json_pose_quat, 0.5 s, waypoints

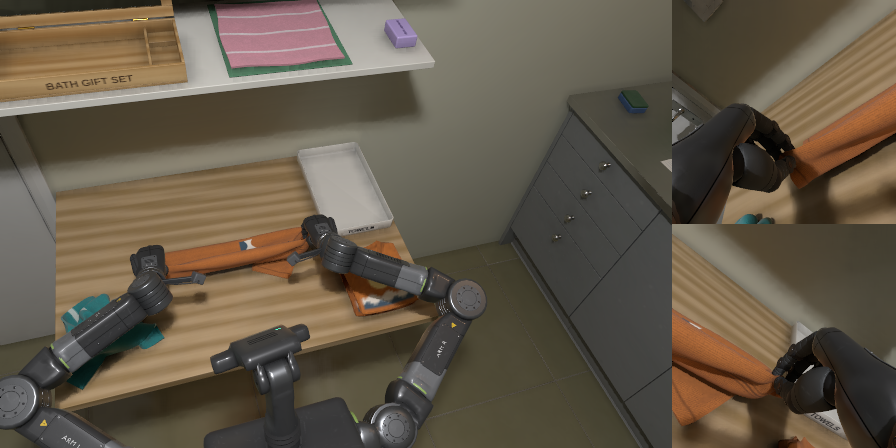R 639 -204 109, 34 0 -94, 94 0 34, 0, tips 17 48 121, 23 59 125, 4 55 124, -12 53 122, -27 55 109. L 638 182 108, 34 0 -94, -94 -1 -34, 0, tips 17 -44 122, 22 -58 125, 4 -54 124, -12 -52 122, -28 -54 109. Base. Camera -181 93 1244, 58 -26 -77, -30 -95 9
{"right": {"position": [0.639, -0.204, 0.109], "rotation": [0.121, 0.696, 0.697, 0.124], "gripper": 0.000, "thumb": [0.017, 0.048, 0.121], "index": [0.023, 0.059, 0.125], "middle": [0.004, 0.055, 0.124], "ring": [-0.012, 0.053, 0.122], "little": [-0.027, 0.055, 0.109]}, "left": {"position": [0.638, 0.182, 0.108], "rotation": [0.120, -0.699, 0.695, -0.121], "gripper": 0.000, "thumb": [0.017, -0.044, 0.122], "index": [0.022, -0.058, 0.125], "middle": [0.004, -0.054, 0.124], "ring": [-0.012, -0.052, 0.122], "little": [-0.028, -0.054, 0.109]}, "base": [0.000, 0.000, 0.000]}

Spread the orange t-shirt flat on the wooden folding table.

{"right": {"position": [0.635, -0.204, 0.109], "rotation": [0.124, 0.695, 0.697, 0.124], "thumb": [0.019, 0.068, 0.110], "index": [0.020, 0.042, 0.119], "middle": [0.004, 0.051, 0.121], "ring": [-0.012, 0.054, 0.122]}, "left": {"position": [0.634, 0.182, 0.107], "rotation": [0.124, -0.698, 0.695, -0.120], "thumb": [0.019, -0.066, 0.110], "index": [0.020, -0.042, 0.118], "middle": [0.004, -0.050, 0.121], "ring": [-0.012, -0.053, 0.122], "little": [-0.028, -0.055, 0.109]}}
